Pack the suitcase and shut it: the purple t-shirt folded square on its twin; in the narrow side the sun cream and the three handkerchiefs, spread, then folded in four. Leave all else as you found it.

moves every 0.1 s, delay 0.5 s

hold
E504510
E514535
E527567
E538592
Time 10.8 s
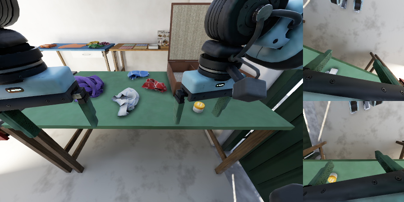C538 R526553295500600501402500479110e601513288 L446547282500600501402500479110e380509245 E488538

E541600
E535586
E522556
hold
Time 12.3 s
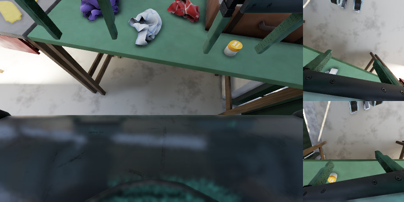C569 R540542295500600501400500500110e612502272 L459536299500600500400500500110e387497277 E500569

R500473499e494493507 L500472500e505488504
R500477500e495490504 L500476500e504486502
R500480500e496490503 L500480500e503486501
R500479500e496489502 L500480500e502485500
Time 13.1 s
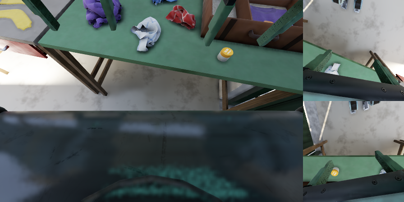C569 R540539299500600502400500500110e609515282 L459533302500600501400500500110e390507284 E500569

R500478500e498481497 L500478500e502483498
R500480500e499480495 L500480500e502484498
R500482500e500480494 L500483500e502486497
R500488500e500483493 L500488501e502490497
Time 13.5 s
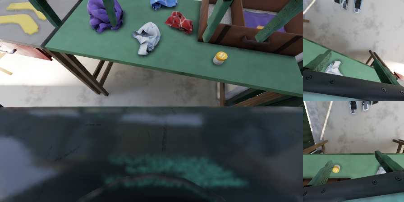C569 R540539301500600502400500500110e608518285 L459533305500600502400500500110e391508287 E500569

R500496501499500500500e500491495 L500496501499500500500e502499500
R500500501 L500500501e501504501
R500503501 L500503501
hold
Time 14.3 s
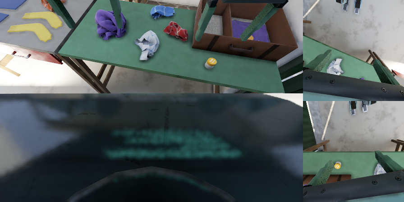C569 R540546311501600500400501500110e606526291 L459540314500600500400500500110e393520295 E500569

B500500465
B500500450
B500500443
B500500446
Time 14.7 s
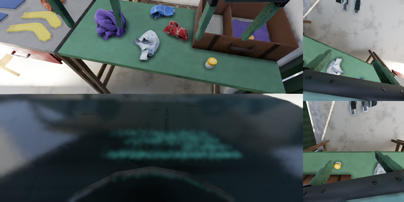C569 R540546310501600501400501500110e606525291 L459540314500600501400500500110e393519295 E500569

B500500456
B500500472
B501501491
B503505501
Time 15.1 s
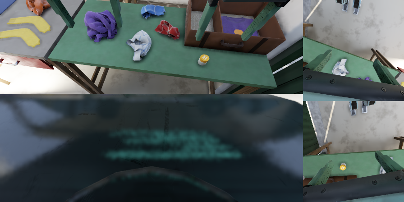C569 R540546310501600501400501500110e608525289 L459540314500600501400500500110e395519297 E500569

B507510502
B511516500
B515522499
B519527499
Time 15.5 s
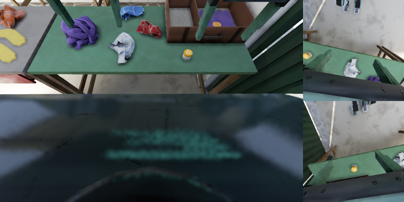C569 R540546310500600501400500500110e606525291 L459540314500600501400500500110e393519295 E500569

B522531500
B523533500
B524534499
B524535499
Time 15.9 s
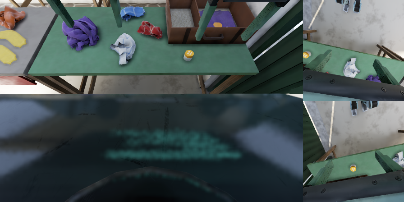C569 R540546310500600501400500500110e606525292 L459539314500600501400500500110e392519295 E500569

B523534500
B523533500
B521530499
B518526499
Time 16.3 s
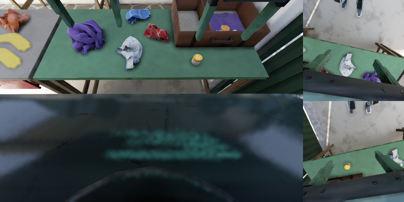C569 R540546310500600501400500500110e606525291 L459540314500600501400500500110e393519295 E500569

B515521500
B511516500
B507510500
hold
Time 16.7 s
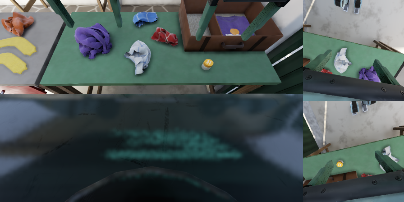C569 R540545310501600501400501500110e606525291 L459539314500600501400500500110e393519295 E500569

hold
hold
hold
hold
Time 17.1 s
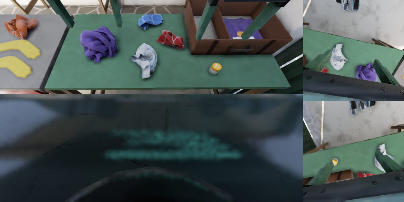C569 R540545310501600501400501500110e607525291 L459540314500600501400500500110e393519295 E500569

E500498
E500483
E500455
E500425
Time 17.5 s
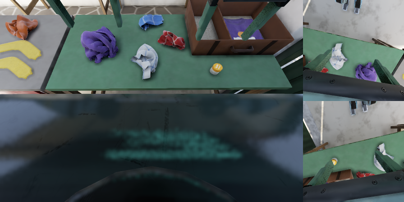C569 R540545310500600501400500500110e606525291 L459539314500600501400500500110e392519295 E500569

E500408
E500411
E500437
hold
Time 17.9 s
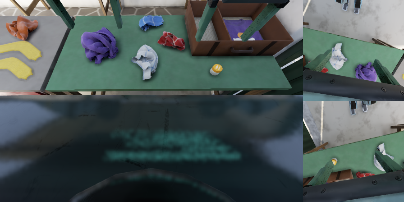C568 R540546310501600501400501500110e606526291 L459540314500600501400500500110e393519294 E500568

hold
hold
hold
hold
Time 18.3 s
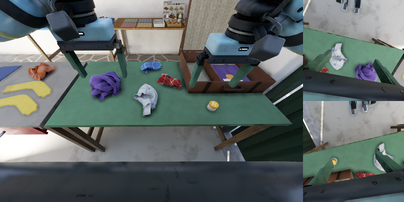C548 R540553304501600501400501500110e606533285 L459547308500600501400500500110e393526289 E500548

hold
hold
B505500500
B517502500
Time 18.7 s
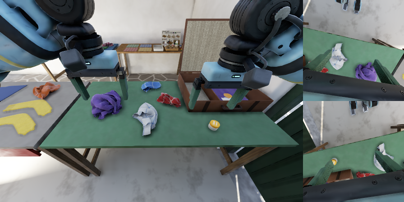C541 R540556303501600501400501500110e606535283 L459550307500600501400500500110e393529288 E500541

B533504500
B546506500
B554507500
B556507500
B554506499
B546505499
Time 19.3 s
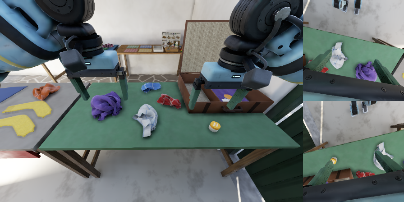C541 R540555303500600501400500500110e606536283 L459549307500600501400500500110e393529288 E500541

B534504500
B519502500
hold
hold
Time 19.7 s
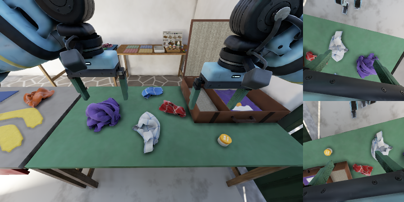C542 R540556302501600501400501500110e607535283 L459550307500600501400500500110e393529287 E500541

hold
hold
hold
hold
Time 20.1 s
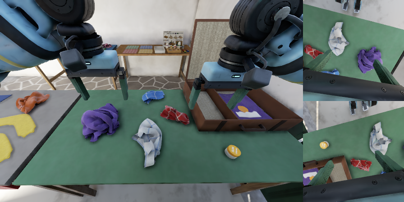C542 R540556302501600500400501500110e607535282 L459550306500600500400500500110e393529286 E500541

hold
hold
hold
hold
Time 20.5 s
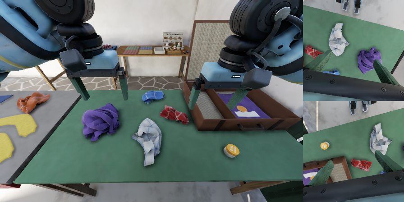C541 R540556303501600501400501500110e606535283 L459550307500600501400500500110e393529288 E500541

R494511498500500500492e501496498 L500512503500500500492e495498497
R488522496500500500483e502492497 L500525506500500500483e491495494
R482531494e500489498 L500535509e490495493
R478537493500500500489e496491501 L500543511500500500491e492497495
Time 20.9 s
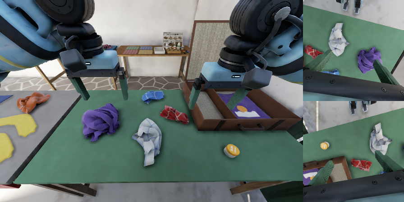C541 R540556303501600501400501500110e606535283 L459550307500600501400500500110e393529288 E500541

R476542492e491501507 L500548513500500500500e494507498
R475546492499500501491e486514512 L499552514500499500492e497520503
R474547492e483521514 L500553514e498527505
R474546492500500501492e481522514 L500552513500500499492e500526504
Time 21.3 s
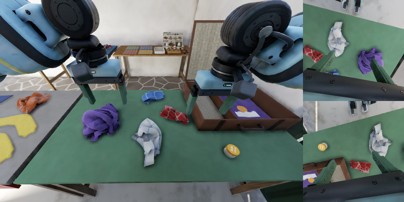C541 R537562302501600501400501500093e607534283 L459557309500600501400500500093e391528286 E500541

R476543492 L500548512
R479538493500499500492 L500543511500500500491
R483531494 L501535509
R487523496 L501525507
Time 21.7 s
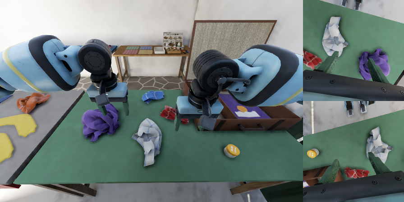C541 R526581298501600500400501500076e603534286 L459578314499600500400499500077e389532286 E500541

R493512498 L500514503
hold
R500500500
hold
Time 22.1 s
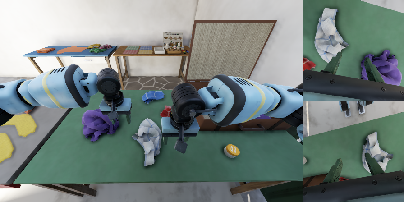C541 R516599295501600500400501499060e594544291 L459599320500600500400500500060e389543288 E500541

L500500501
L500500501500506500500
L501501501500512500500
L502502500500514499500
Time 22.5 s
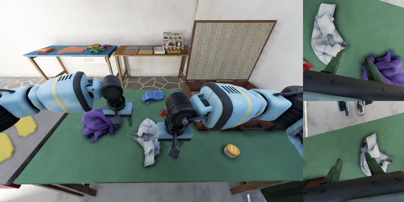C541 R514604294500600500400500499060e591548293 L459604321500600500400500500060e390546288 E500541

L502502500500515499500
L502503501500515500500e502498501
L502504501500515500497
L503505501500515500500
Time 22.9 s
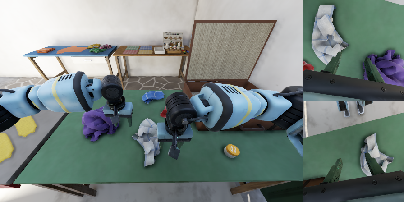C541 R514604294500600500400500499060e591548293 L459604321500600500400500503060e390547288 E500541

L503506501500514500500
L503506501500514500500
L502506501500515500496
L502507501500515500500
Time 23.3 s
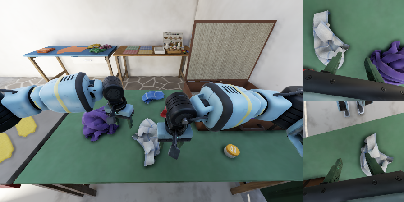C541 R514604294500600500400500499060e591548293 L460605321500600500403500525060e391547289 E500541

L503508501500514500500
L503508501500514500500
L503508500500515500500
L503509500500515500500
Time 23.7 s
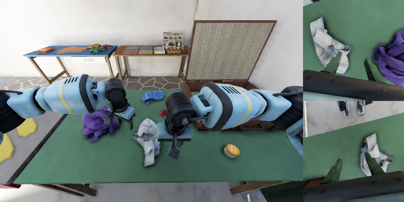C541 R514604294500600500400500499060e591548293 L461608322500600500413500549060e392548289 E500541

L503510501501514500497e503501502
L503510501501514500497
L503509501500515500500
L503510501500515499500
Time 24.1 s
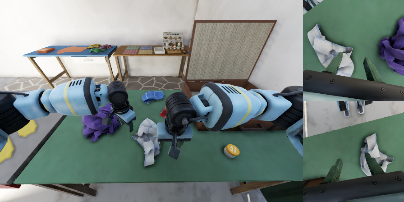C541 R514604294500600500400500499060e591548293 L462611323500600500426500567056e393550290 E500541

L503511501500514499500
L502511501500514500500
L503511500500514500500
L503511500500514500500
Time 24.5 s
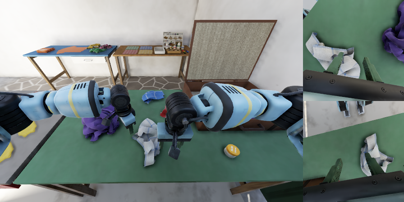C541 R514604294500600500400500499060e591548293 L463615322500600500440500580053e395551290 E500541

L502511501500515500497
L502512501500515500500
L502512500500514500500
L503512499500514500500
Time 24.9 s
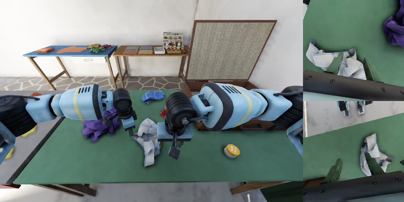C541 R514604294500600500400500499060e591548293 L464620323500600500462500593053e396553291 E500541

L503512500501514500500e503502501
L502514500501509500500e503503501
L501516500e503507500
L502519500e504510500
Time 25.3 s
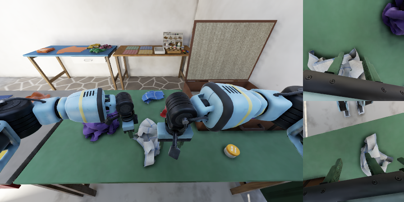C541 R514604294500600500400500499060e591548293 L465625323500600500481500598050e398556291 E500541

L502520500e504510500
L502519500
L501514500
L500507500
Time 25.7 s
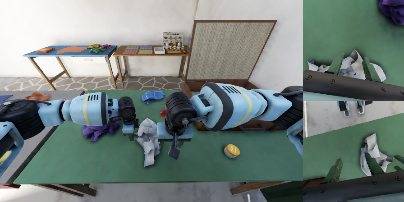C541 R514604294500600500400500499060e591548293 L466630323500600500499500600050e399558292 E500541

hold
hold
L500503500
L500506501
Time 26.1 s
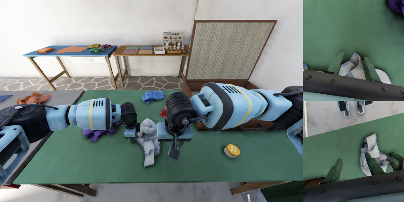C541 R514604294500600500400500499060e591548293 L467639323499600500500500600050e401562292 E500541

L500506501
L501505501
hold
L500502500
hold
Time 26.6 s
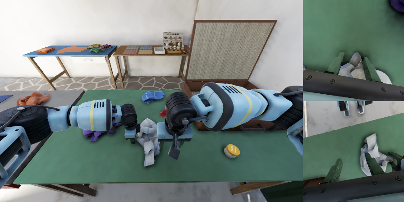C541 R514604294500600500400500499060e591548293 L467641323499600500500500600050e401564292 E500541

hold
L500502500
L500504500
hold
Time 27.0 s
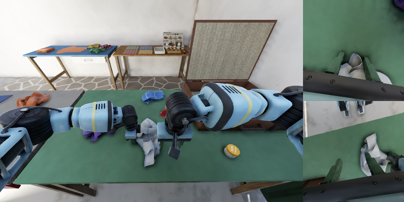C541 R514604294500600500400500499060e591548293 L467643324499600500500500600050e402565292 E500541

L500505500499500499500
hold
hold
L500503500499500500486
L500501500499500500477
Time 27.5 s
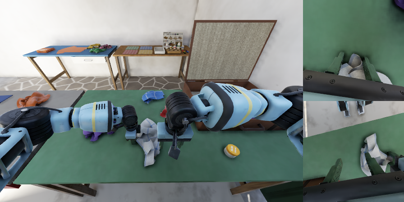C541 R514604294500600500400500499060e591548293 L467643324499600501500499600050e402565292 E500541

hold
hold
hold
L500501498499500500490
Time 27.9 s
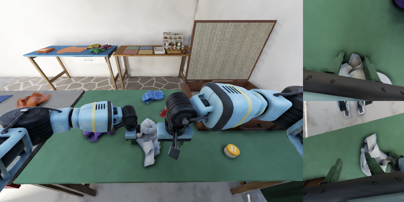C541 R514604294500600500400500499060e591548293 L467643324500600501499499600050e402565292 E500541

hold
hold
L500501499500500500500
L500501499500500500491
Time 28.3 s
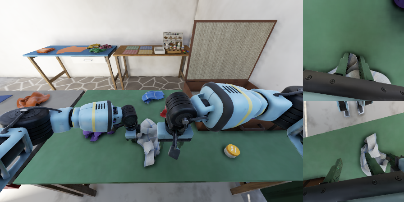C541 R514604294500600500400500499060e591548293 L467643324500600500499500600027e402565291 E500541

hold
hold
hold
L499501499499500500495
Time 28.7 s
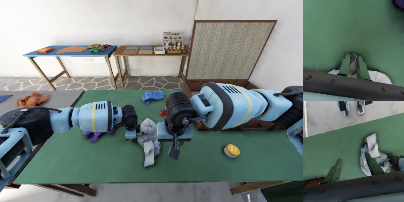C541 R514604294500600500400500499060e591548293 L467643324500600500499500600018e402565291 E500541

hold
hold
hold
hold
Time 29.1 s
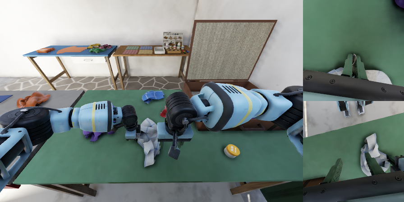C541 R514604294500600500400500499060e591548293 L467643324500600500499500600008e402565291 E500541

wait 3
R495505499500507500497 L499494501
R490510499500513500500 L497488502
R486514498500515500500 L496482503
R484516498500515500500 L495480502
R483517498500515500500 L493480501
R483517497500516500496e482508505 L492481502500499500500e491486498
